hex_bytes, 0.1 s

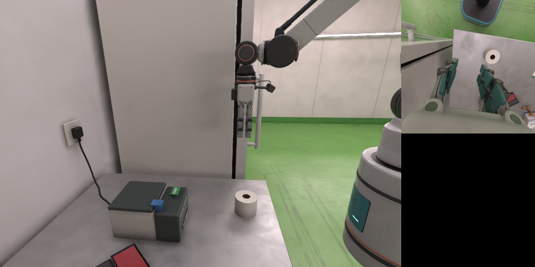R 151 225 717, 1 100 0, -20 0 -98, 55. Camera 479, -1 32 95, 100 2 0

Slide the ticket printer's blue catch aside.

74C8EB82E81080B7E689C
